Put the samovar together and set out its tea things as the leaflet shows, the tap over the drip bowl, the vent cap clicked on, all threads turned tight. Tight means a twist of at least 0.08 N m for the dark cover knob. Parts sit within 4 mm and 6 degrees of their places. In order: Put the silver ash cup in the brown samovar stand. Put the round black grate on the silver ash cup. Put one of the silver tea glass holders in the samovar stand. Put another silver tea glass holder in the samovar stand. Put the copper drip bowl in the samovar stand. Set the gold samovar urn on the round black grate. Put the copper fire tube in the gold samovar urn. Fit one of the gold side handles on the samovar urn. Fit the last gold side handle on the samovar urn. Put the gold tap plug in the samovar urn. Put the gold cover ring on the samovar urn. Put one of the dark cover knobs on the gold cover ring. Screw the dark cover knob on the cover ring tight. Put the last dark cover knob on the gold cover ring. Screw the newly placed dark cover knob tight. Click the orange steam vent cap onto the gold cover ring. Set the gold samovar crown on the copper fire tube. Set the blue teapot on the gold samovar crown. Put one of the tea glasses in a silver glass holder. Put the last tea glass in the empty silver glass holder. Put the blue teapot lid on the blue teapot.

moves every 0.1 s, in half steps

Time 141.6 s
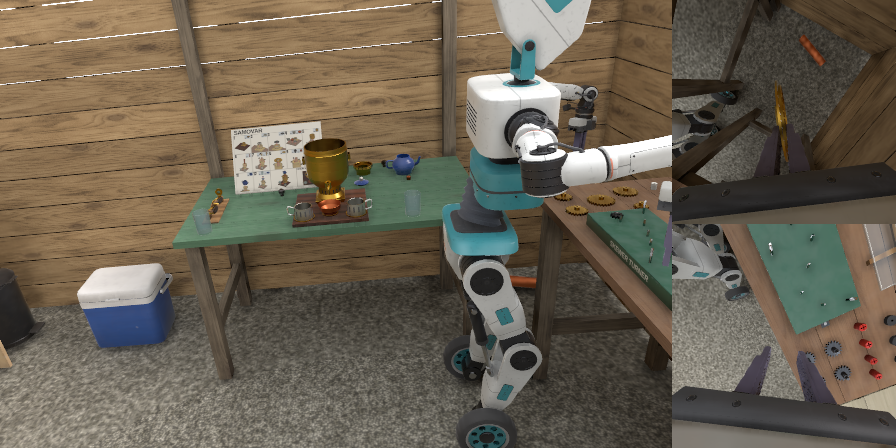C526 R670652481499600500584500445046e597593484 L729693746491599491579513560011e661612747

L500496496 B500500489
R494500498 B499500469
R498502498 L504496496 B500500453
R498502498 L504496496 B500500443
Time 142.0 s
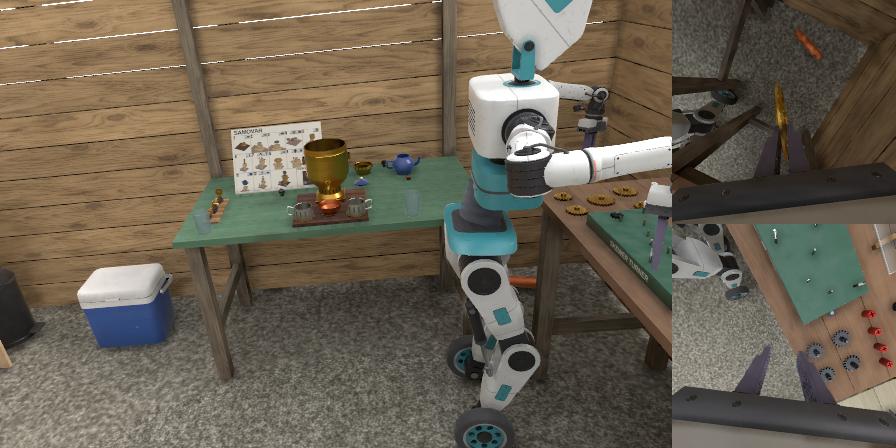C526 R660652476499600500580500440046e586593486 L739693737491599491583513554011e671612742

B500500440
L498496498 B500500445
B500500457
R502500500 L500498502 B500500474
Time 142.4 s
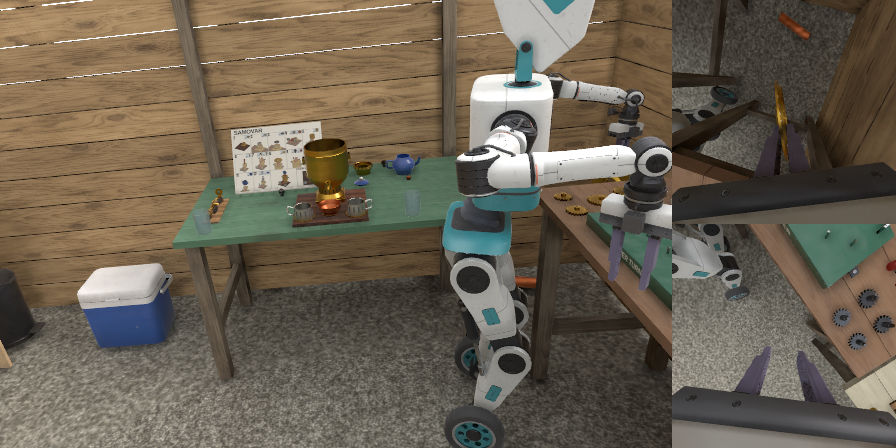C526 R635652470500600500569500427046e564593492 L756693713489599493591513540011e691612730

L498498504
R502500500 L498498504
R502500500 L498498502
hold
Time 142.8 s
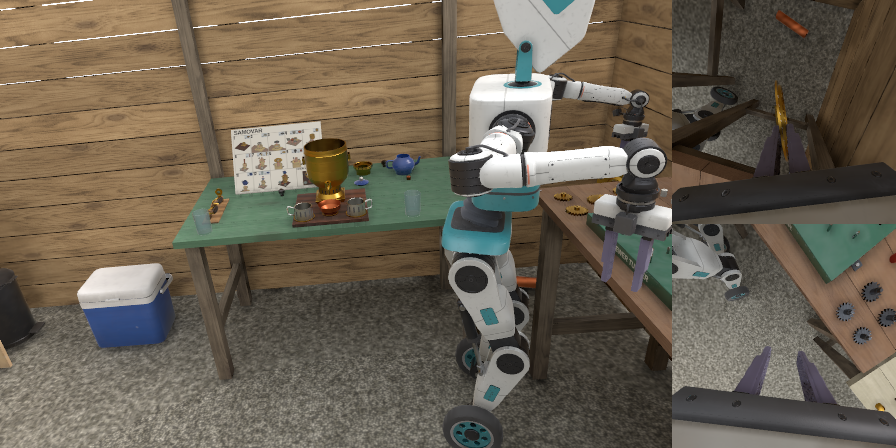C526 R633652470500600500568500426046e562593492 L757693712489599493592513538011e692612729

hold
L500496500
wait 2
L494502508
L488508518498498502500
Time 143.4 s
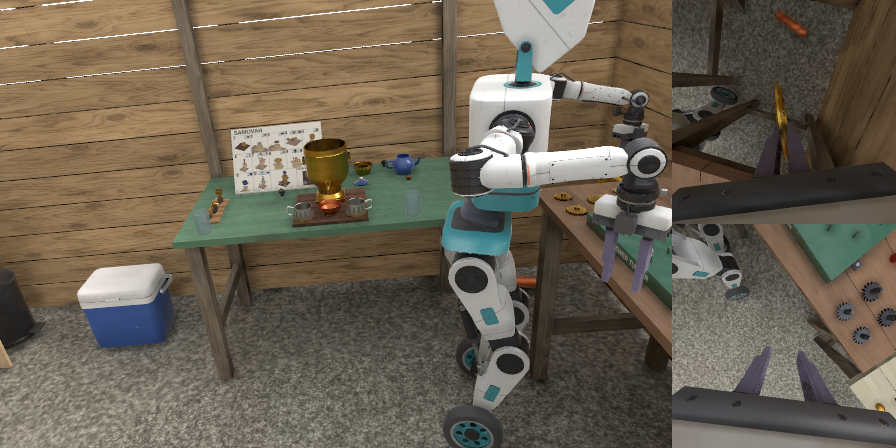C526 R633652469500600500568500426046e562593492 L757694712489599493592512538011e692612730

R498500500 L478518536496494502500
R496500500 L469528548496492502500
R492500500 L457536562496492504500
R490500498 L451540571496490504500
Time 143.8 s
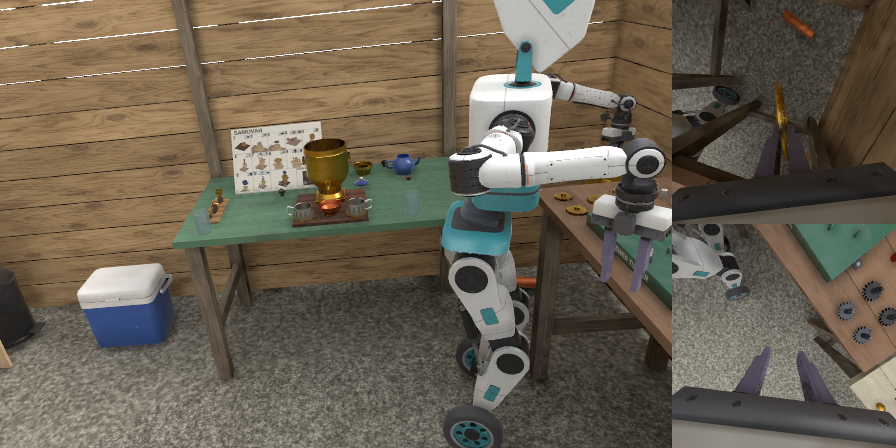C526 R632652469500600500568500426046e562593493 L750700722488599489589515542011e686612734

R488500498 L447542577496488502500
R486500498 L445542577496488500500
R484500498 L447540577496488498500
R484500498 L447540577498488496500
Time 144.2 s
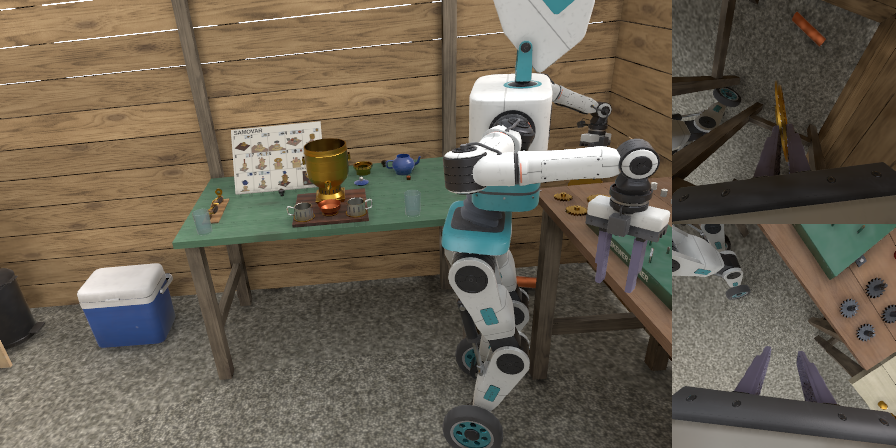C526 R630652469500600500568500426046e559592494 L739710739490598484585517550011e678612740

R484500498 L447542577500488494500
R482500498 L449542577504486492500
R484500498 L453542579506484490500
R484500498 L455546580508484488500
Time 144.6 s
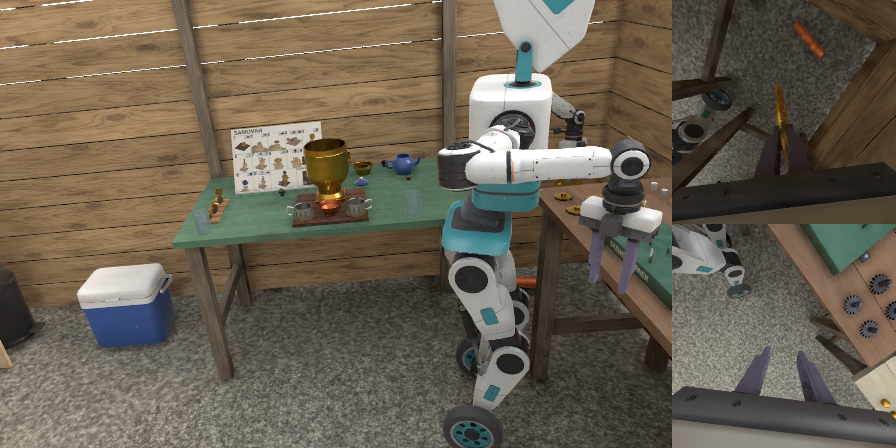C526 R626652469500600500568500426046e557591496 L729719753498599485581511558011e671609744

R486500498 L461550582512482486500
R488500498 L463552582516482486500
R492502498 L463554580520480486500
R494502498 L463556580522478486500
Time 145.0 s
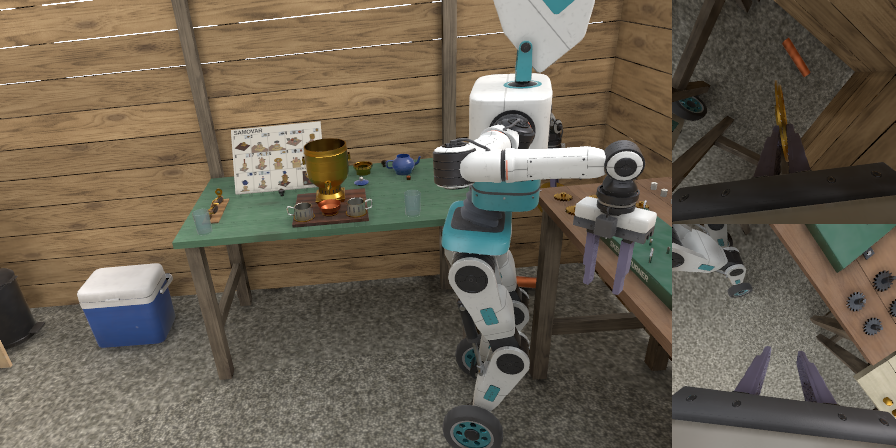C526 R624652468500600500568500426046e555591498 L719732773512599497571493570011e669611744

L463556580524478486500
L459556580526476486500
L453554581530474488500
L447550579532474488500
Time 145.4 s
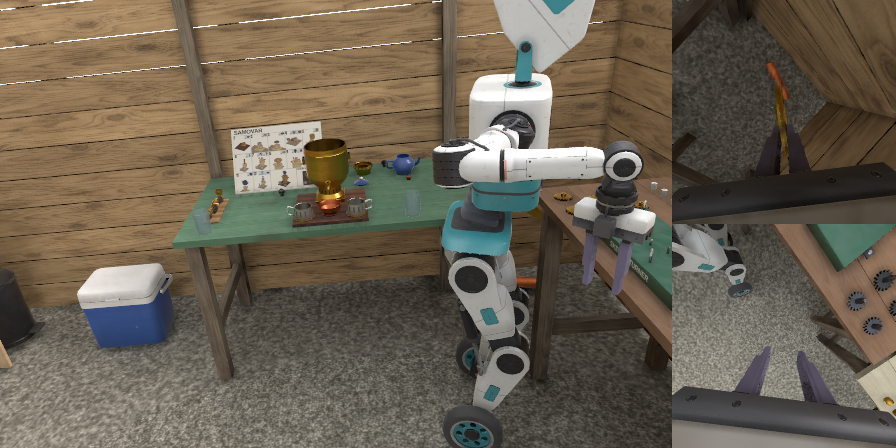C526 R623652468500600500568500426046e555591498 L711744789521596517558474577011e668619743

L443548575536472488500
L439544573538470488500
L455532558534474488500
L464520544530480488500e502560472
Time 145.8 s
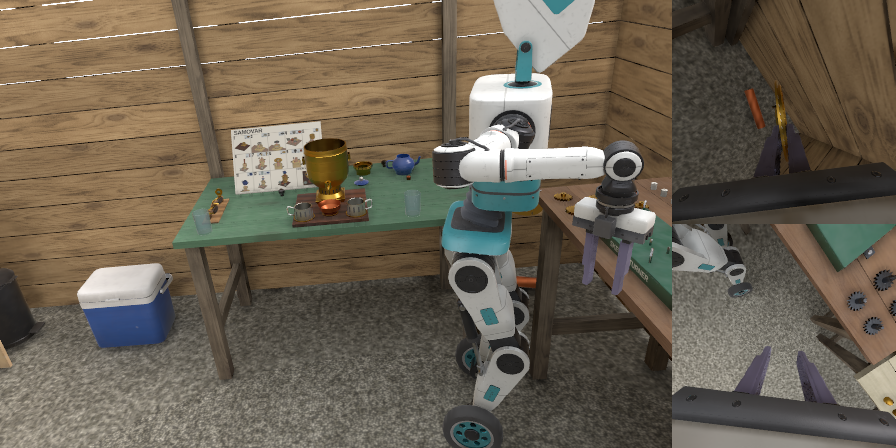C526 R623652468500600500568500426046e555591498 L698755805522586547538448577011e668633738

L480510526524486490500e496542480
L486504514514492494500e498526488
L498498504506496496500e502510496
hold
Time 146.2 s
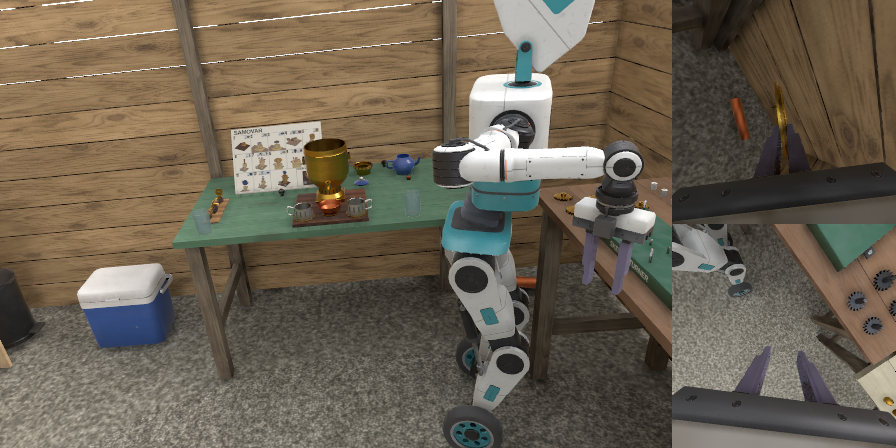C526 R623652468500600500568500426046e555590498 L694757810522577560527436572011e668639735

L502498498502500500500
hold
hold
hold
L500496500504500498500
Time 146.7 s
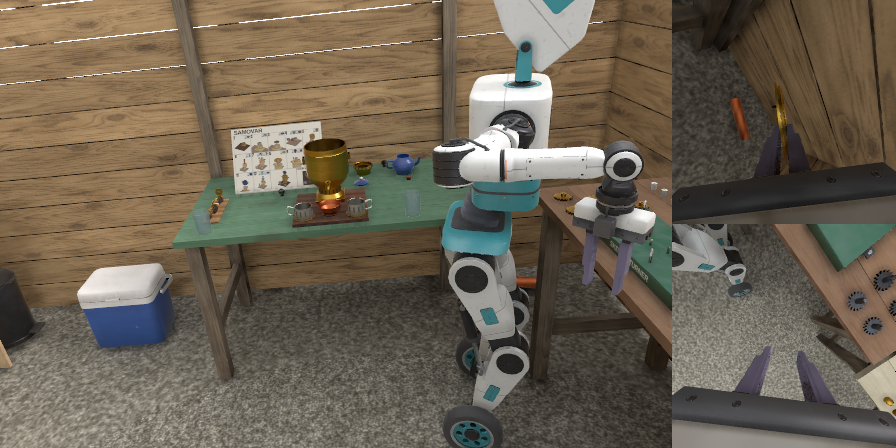C526 R623652468500600500568500426046e555590498 L694757810522577560527436572011e668639734

R500502500 L500500500
R500508500e500514500 L500506500e500508502
R500520498e500524500 L500516500e500514504
R500528498e500532500 L500524502e500524504
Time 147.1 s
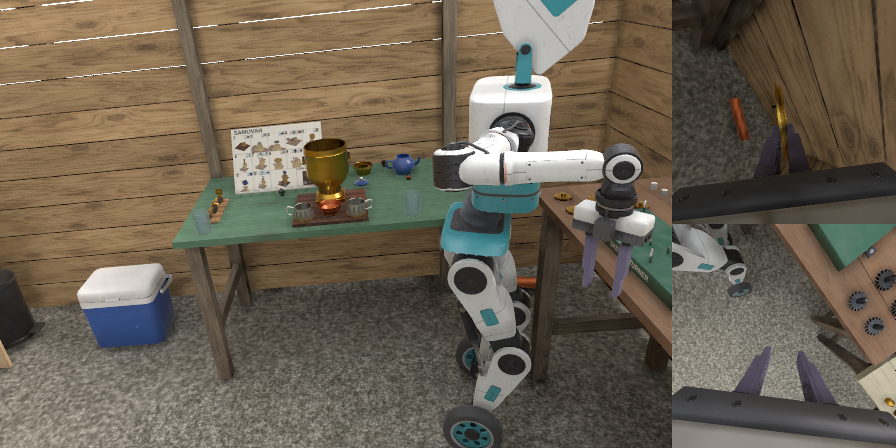C526 R623653468500600500568500426046e555593498 L694759810522576561527435571011e668642734

R500536500e500538500 L500534500e500534502
R500544500e500544500 L500542500e500544500
R500552500e500546500 L500548500e498552496
R500556498e500544500 L500552500e496558490
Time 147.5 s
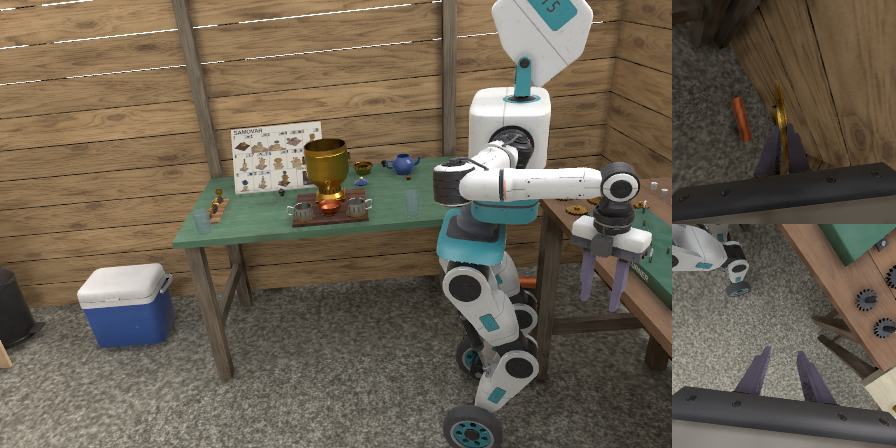C526 R623663468500600500568500426046e555602498 L694769810522576561527435571011e667652734

R500550498e500542500 L500546502e498552494
R498548500e500542500 L498542502e500546498
R498544500e498542500 L500540502e500542500
R500544500e500544500 L500542500e500542500
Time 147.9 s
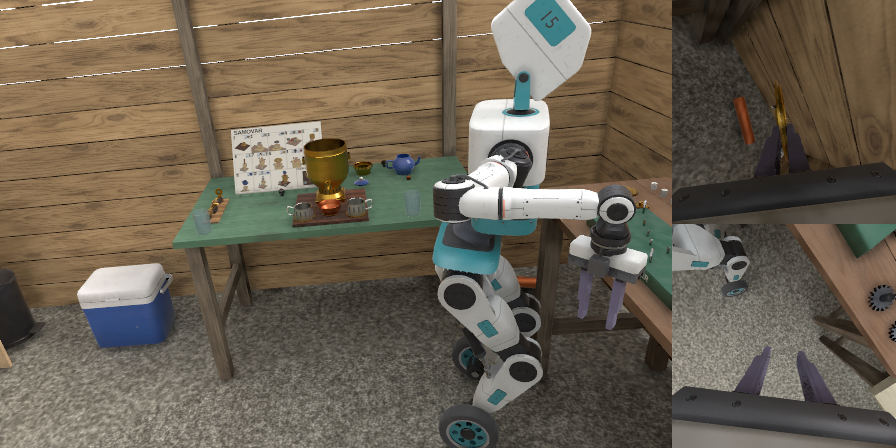C526 R623674468500600500568500426046e555611498 L694780810522576561527435571011e667663733

R500544500e500544500 L500540500e502540502
R500544500e500546500 L500540500e502540502
R500544500e500546500 L502540502e502542500
R500544500e500546500 L500542500e500542500
